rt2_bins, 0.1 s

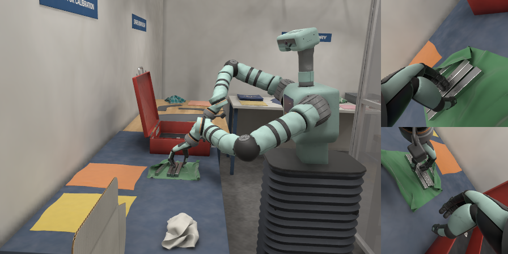R 486 -56 99, -8 -2 -100, 96 27 -8, 24, tips 13 21 104, 18 58 105, 3 58 105. L 570 108 28, 0 0 -100, -100 4 0, 24, tips 13 -22 104, 17 -59 106, 3 -57 105. Base. Camera 457 1514 528, 5 -97 -23, -100 -6 4

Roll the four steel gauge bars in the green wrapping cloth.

0 128 128 128 128 128 128 178 128 128 128 128 128 128 128 128 128 128 128 131 128 128 128 208 128 126 128 128 129 128 128 129 128 128 128 128
